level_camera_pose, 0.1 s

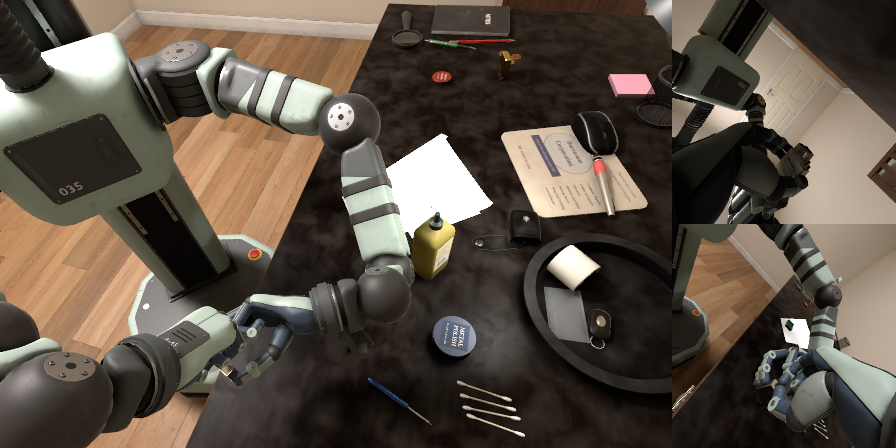R -177 444 152, 0 100 0, 50 0 87, 0, tips 14 31 90, 16 45 91, 6 36 62, -9 34 55. L -169 464 152, -63 -1 -78, 78 0 -63, 31, tips 13 -17 105, 19 -61 105, 5 -61 105, -9 -36 47. Camera 603, -7 80 60, 100 9 0
R456611288500600500550500587000t500500500i500500500m500500500r500500500 L458616288437499422578500437031t500500500i500500500m500500500r500500500

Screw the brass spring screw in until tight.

R455611288500600500576500565000t500503499i501495498m500500497r500500497 L458616288437499422578500437016t502473492i499513497m500512497r500500501
